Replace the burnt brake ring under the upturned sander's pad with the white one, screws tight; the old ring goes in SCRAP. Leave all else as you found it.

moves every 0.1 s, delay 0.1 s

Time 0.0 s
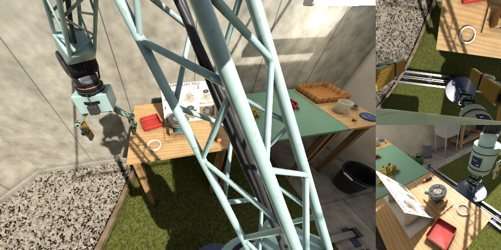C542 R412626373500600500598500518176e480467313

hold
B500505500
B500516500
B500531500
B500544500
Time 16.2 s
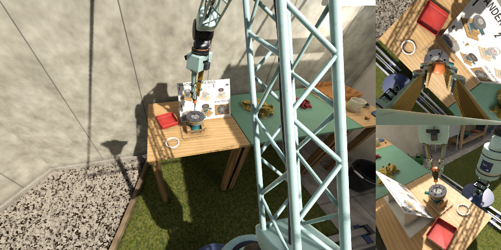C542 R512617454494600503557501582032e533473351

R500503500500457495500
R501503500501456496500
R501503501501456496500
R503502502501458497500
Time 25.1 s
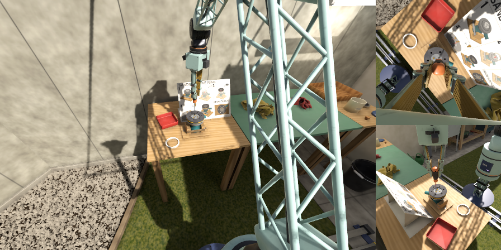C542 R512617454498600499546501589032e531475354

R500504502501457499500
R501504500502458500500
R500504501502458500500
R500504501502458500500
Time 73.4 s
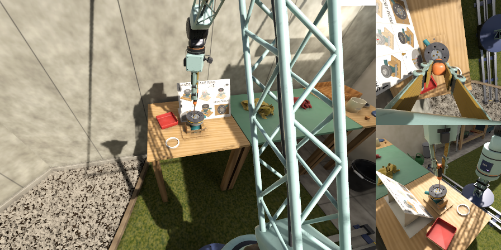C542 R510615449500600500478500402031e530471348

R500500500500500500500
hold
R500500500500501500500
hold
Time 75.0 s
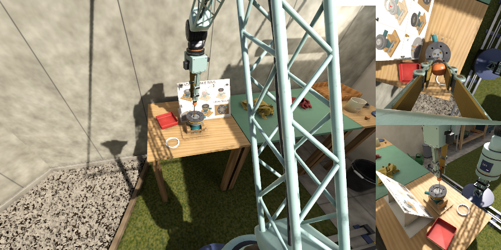C542 R509617449500600500542500409031e529472349

R500502500499458500500
R501502499500458500500
R499502500499459499500
R501502499500459500500
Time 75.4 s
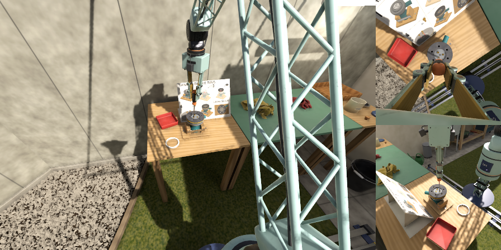C542 R509617448500600500587500450031e530472349

R499502499500458499500
R501502499500458500500
R500502500500459499500
R501502502499459500500
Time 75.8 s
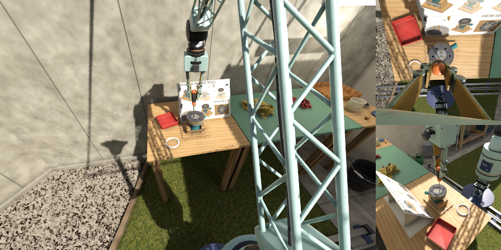C542 R509617448500600501600500509031e530472349

R499502500500458499500
R500502499501458499500
R501502499501459500500
R501502501500459500500
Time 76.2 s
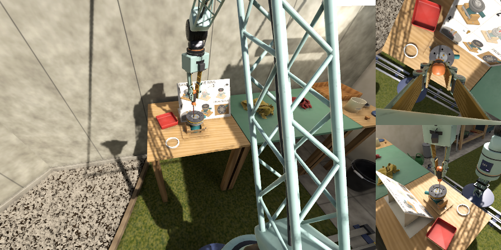C542 R509617448500600500576500565031e529472349

R501502501500459500500
R499502500501459499500
R499502500501459499500
R500502501500458500500
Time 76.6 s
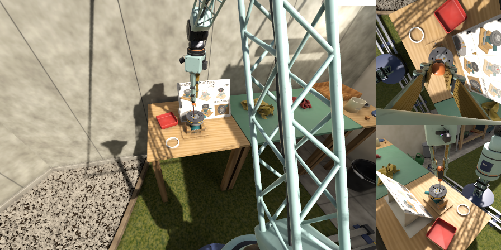C542 R509617448500600500526500597031e529472349

R500502501500458500500
R501502500501459501500
R500502500501459500500
R500502500501458500500
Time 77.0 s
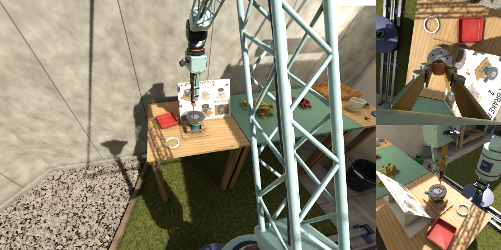C542 R509617448500600499465501594031e529472349

R499502502500459500500
R499502500501459500500
R500502500501459501500
R500502500501458501500
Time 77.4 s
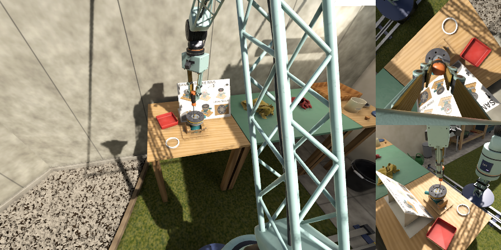C542 R509617448501600499418501557031e529472349

R500501502500462501500
R500497502500477501500
R500493500501496501500
R500493500501518501500
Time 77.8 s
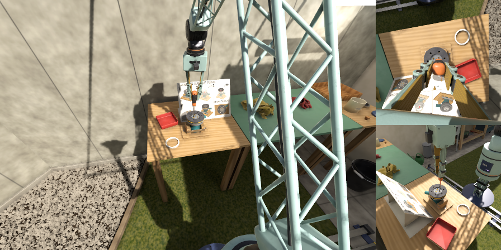C542 R509617448501600499400501510031e529472349

R499496499501534500500
R500499501500540500500
R500500501499541500500
R500500499500541500500
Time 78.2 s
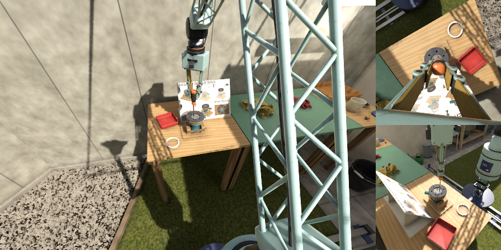C542 R509615448500600500413500549031e530471348

R500500499500540500500
R500499500500540500500
R500500501500541500500
R500500500500541500500
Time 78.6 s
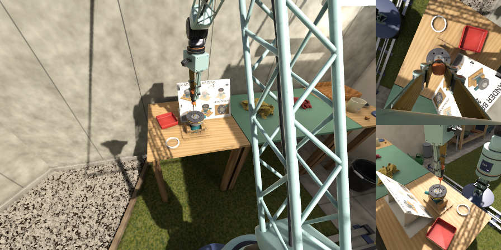C542 R509615448500600500456500590031e530471348

R500500500500541500500
R500500500500541500500
R500500500500541500500
R500499499500541500500
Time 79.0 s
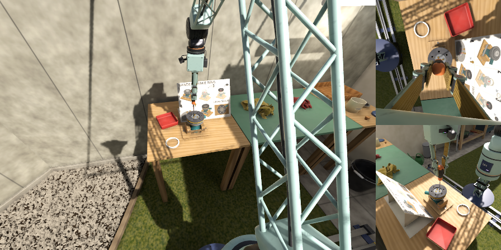C542 R509615448500600500516500599031e530471348

R500499500500541500500
R500500500500541500500
R500500501499540500500
R499500500500540500500
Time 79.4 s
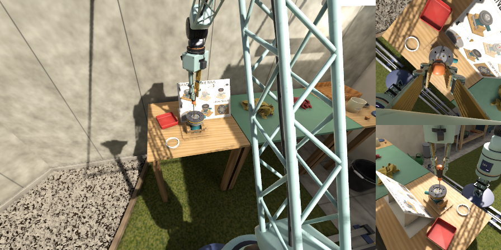C542 R509615448500600500570500572031e529471348

R500500500500541500500
R500500500500542500500
R500500501500541500500
R500500500500541500500
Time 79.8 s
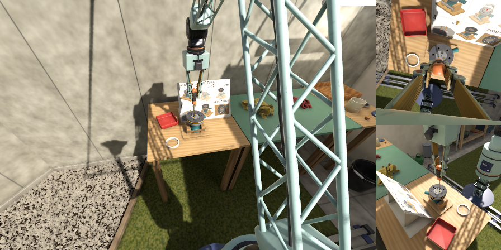C542 R509615448500600500598500519031e529471348

R500499500500541500500
R500499500500541500500
R500500500500541500500
R500500500500541500500
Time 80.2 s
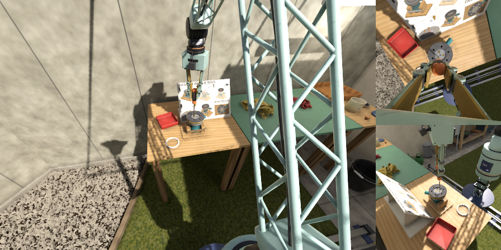C542 R509615448500600500591500459031e529472348

R500500500500541500500
R500500500500541500500
R500500500500541500500
R500500500500541500500
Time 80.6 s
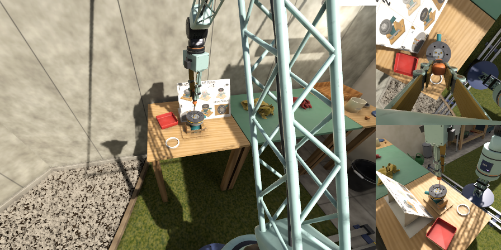C542 R509615448500600500551500414031e529472348

R500500500500541500500
R501500500500541500500
R501499500500536500500
R500499500500520500500
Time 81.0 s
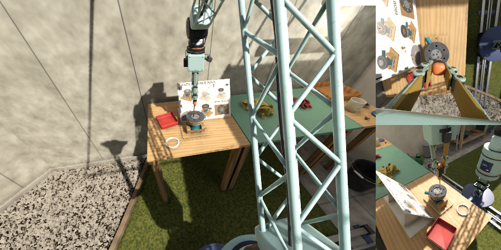C542 R509615448500600500492500400031e530472348

R500500500500506500500
R500500500
hold
R500500500
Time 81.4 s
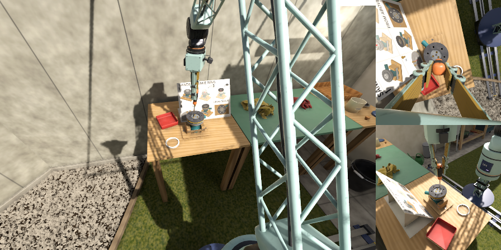C542 R509615448500600500474500403031e530472348

R501504501
R501506501500501500500
R501506500
R500504498501495500500
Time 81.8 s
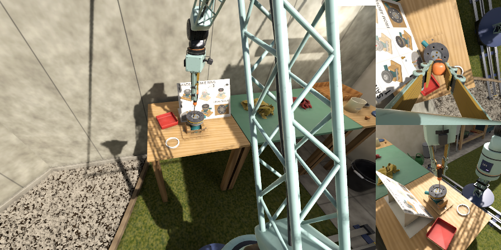C542 R510617449500600499473499404031e530472349

R499503498501479500500
R499503500500465500500
R499503501499459500500
R499502501499459500500
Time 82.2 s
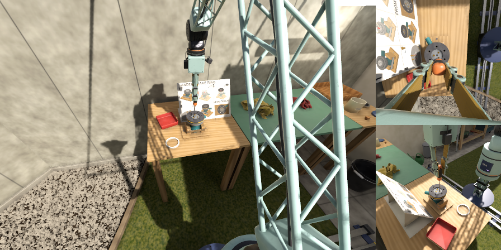C542 R510617449500600500508500400031e529472349

R499502499500459500500
R499502499500458500500
R501502499500458501500
R501502500499459501500
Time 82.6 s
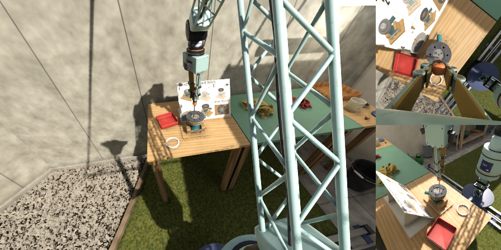C542 R509617448500600501564500423031e529472349

R500502500499459500500
R499502499500458499500
R499502499500458499500
R500502500499458500500
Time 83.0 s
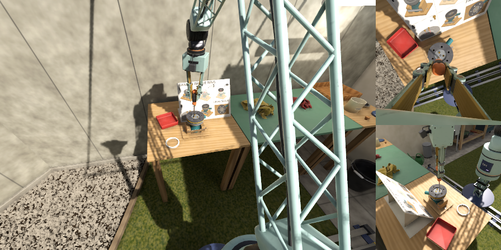C542 R509617448500600501596500474031e530472349

R500502500499458500500
R500502499500459500500
R501502500500459500500
R500502500500459499500
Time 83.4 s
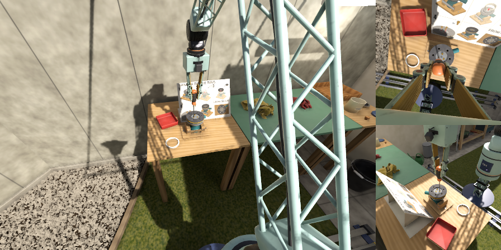C542 R509617448500600501594500534031e530472349

R501502500500458500500
R501502499501458500500
R500502500500459499500
R499502500500459499500
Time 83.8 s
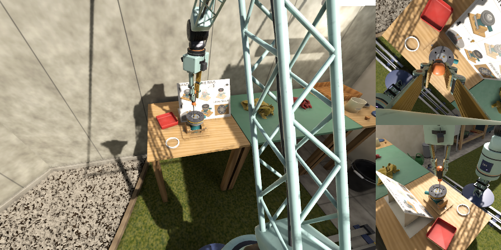C542 R509617448499600500557501582031e530472349

R499502501500459499500
R501502501500459500500
R500502501500459500500
R500502500501458500500
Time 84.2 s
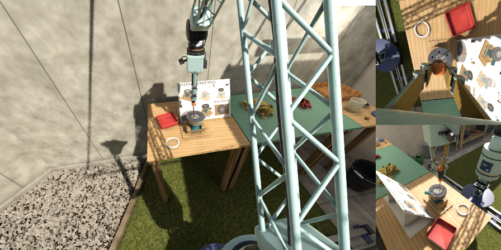C542 R509617448500600499500501600031e529472349

R500502500501458500500
R500502500501459500500
R500502500501459500500
R500502500501459500500
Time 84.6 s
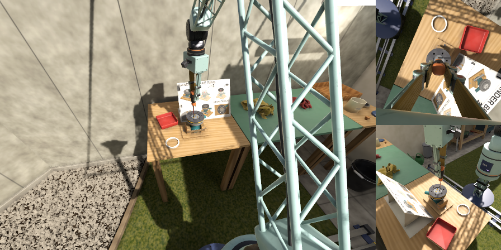C542 R509617448500600500442500582031e529472349

R500502502500459500500
R501502502500459501500
R499502500501458500500
R499501500501465500500
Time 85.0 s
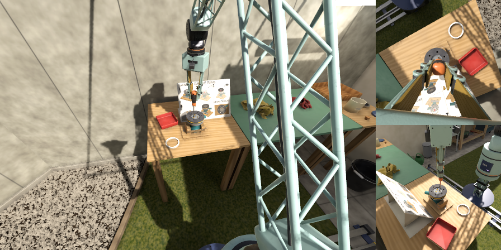C542 R510617448500600499406500534031e529472349

R499496500501481500500
R500493501500500501500
R500493500501521501500
R501496500501536501500
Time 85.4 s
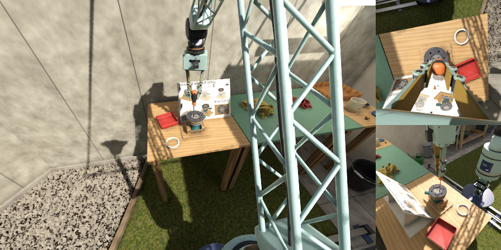C542 R509615448500600500401500516031e529472349

R499500500500541500500
R500500500499541500500
R500500499500540500500
R500500500500540500500
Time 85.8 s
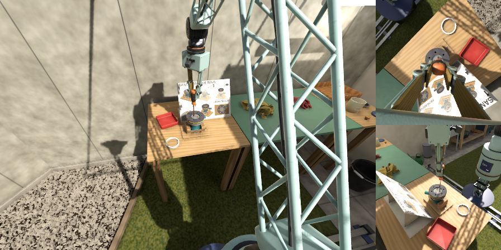C542 R509615448500600500428500569031e530471348

R499499500500541500500
R499499500500541500500
R500500499500541500500
R500500500500541500500
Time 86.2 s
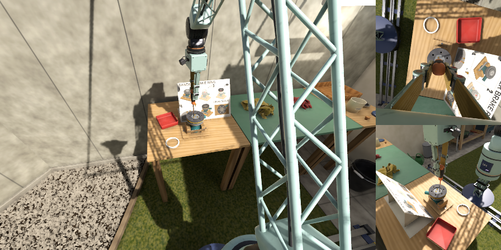C542 R509615448500600500480500598031e529471348

R499500500500541500500
R499500501499541500500
R500499500500541500500
R500500501500541500500
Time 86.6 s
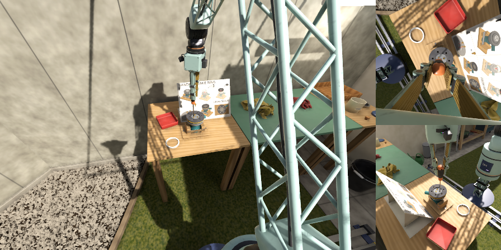C542 R509615448500600500541500591031e529471348

R500500501500540500500
R500500501500540500500
R500500500500541500500
R500499501500541500500
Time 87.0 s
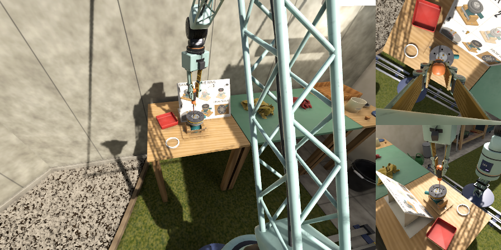C542 R509615448500600500585500552031e529471348

R500500501500541500500
R501500500500541500500
R501500500500541500500
R500499500500541500500
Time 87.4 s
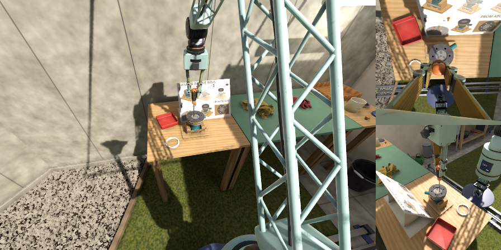C542 R509615449500600500600500493031e529472348

R500500500500541500500
R501500500500541500500
R501500500500541500500
R500500500500541500500
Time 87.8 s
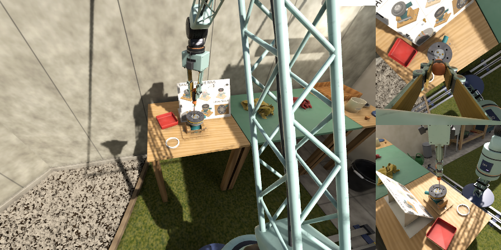C542 R509615449500600500578500437031e529472348

R500500500500541500500
R501500500500541500500
R501500500500541500500
R500499500500541500500
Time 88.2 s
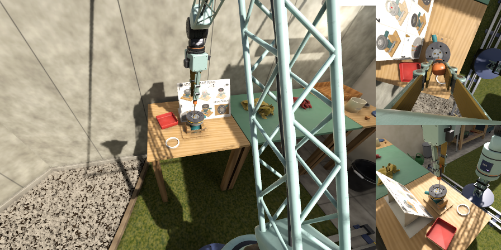C542 R510615449500600500527500404031e530472348

R500499500500541500500
R501500499500533500500
R501500500500517500500
R500500500500505500500
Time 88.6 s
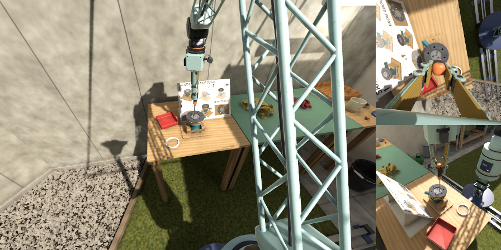C542 R510615448500600500476500403031e530471348

hold
hold
R500503500
R500505500
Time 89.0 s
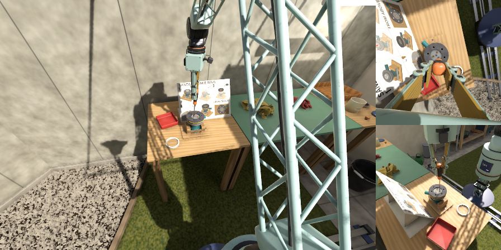C542 R510615449500600500474500403031e530472348

R500506500500501500500
R500505500500498500500
R499503500500483500500
R499502500500467500500
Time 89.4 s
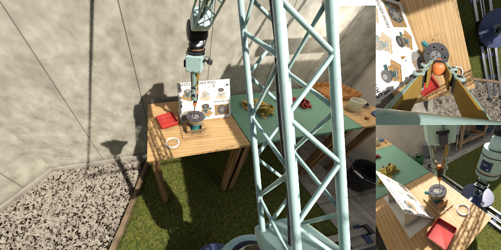C542 R510617449500600500477500403031e530472349

R499502500500460500500
R500502499500459501500
R500502499500458501500
R499502499500458500500
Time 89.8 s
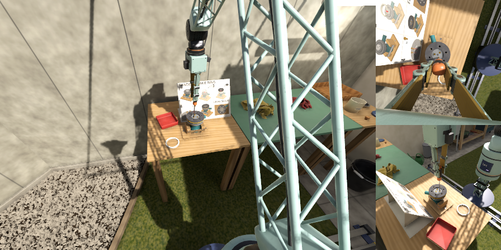C542 R510617449500600500534500406031e529472349

R500502499500458500500
R500503500499458500500
R500503500499459500500
R500503500499459500500
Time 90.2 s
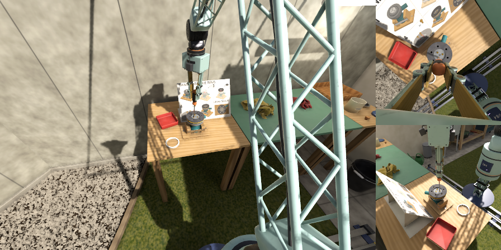C542 R509617449500600500582500443031e529472349

R500502499500458500500
R500502499500458500500
R500503499500458500500
R499503499500458499500
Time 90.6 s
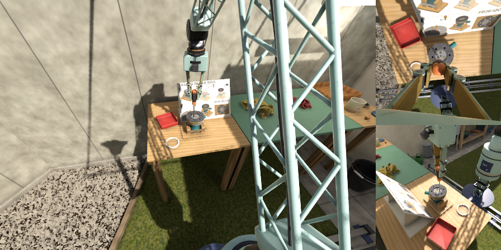C542 R509617448500600500600500501031e530472349

R501503500500459500500
R501503500500458500500
R501502501499458500500
R499502500500458499500
